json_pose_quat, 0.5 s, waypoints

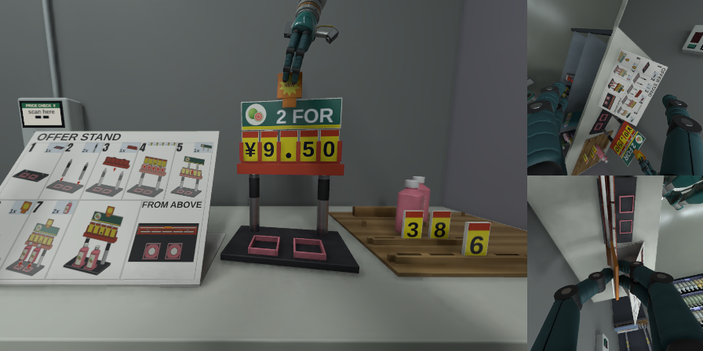R 449 -449 421, 15 22 -96, -58 81 9, 3, tips 0 -10 145, 12 9 147, -12 9 146. L 397 278 415, 56 -36 -75, 71 -25 66, 126, tips 0 75 145, 12 -74 147, -12 -74 147. Base. Head -46 6. Camera 172 -66 224, 69 -71 -11, -72 -70 0
{"right": {"position": [0.449, -0.449, 0.421], "rotation": [0.106, -0.300, 0.945, 0.082], "gripper": 0.003, "thumb": [0.000, -0.010, 0.145], "index": [0.012, 0.009, 0.147], "middle": [-0.012, 0.009, 0.146]}, "left": {"position": [0.397, 0.278, 0.415], "rotation": [0.327, 0.777, 0.519, 0.142], "gripper": 0.126, "thumb": [0.000, 0.075, 0.145], "index": [0.012, -0.074, 0.147], "middle": [-0.012, -0.074, 0.147]}, "base": [0.000, 0.000, 0.000], "head": [-0.798, 0.106]}

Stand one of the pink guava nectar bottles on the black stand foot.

{"right": {"position": [0.446, -0.453, 0.441], "gripper": 0.018, "thumb": [0.000, -0.018, 0.145], "index": [0.012, 0.017, 0.147], "middle": [-0.012, 0.017, 0.146]}, "head": [-0.796, 0.106]}
